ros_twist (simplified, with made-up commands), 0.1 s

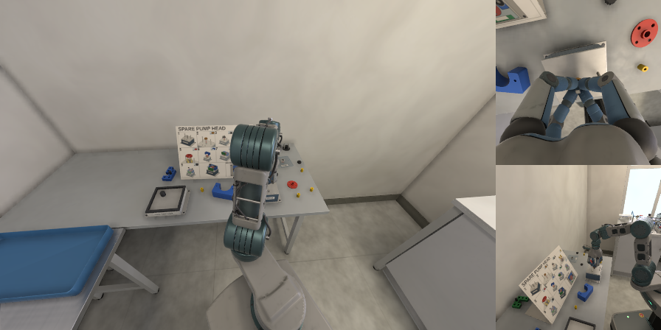R 467 -221 968, 0 0 -100, -99 -17 0, 8, tips 0 -14 155, 12 0 155, 0 13 155, -14 0 155. Base. Head -28 41. Camera 14 123 1555, 66 -36 -66, -48 -88 0

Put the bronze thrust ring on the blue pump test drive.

twist: {linear: {x: 0.000, y: 0.001, z: -0.026}, angular: {x: 0.00, y: 0.00, z: 0.00}}
gripper: {position: 0.000}
thumb: {thumb_x: 0.000, thumb_y: 0.000, thumb_z: 0.000}
index: {index_x: 0.000, index_y: 0.000, index_z: 0.000}
middle: {middle_x: 0.000, middle_y: 0.000, middle_z: 0.000}
ring: {ring_x: 0.000, ring_y: 0.000, ring_z: 0.000}
cmd_vel: {linear: {x: 0.000, y: 0.000}, angular: {z: 0.00}}
head: {pan: 0.00, tilt: 0.00}
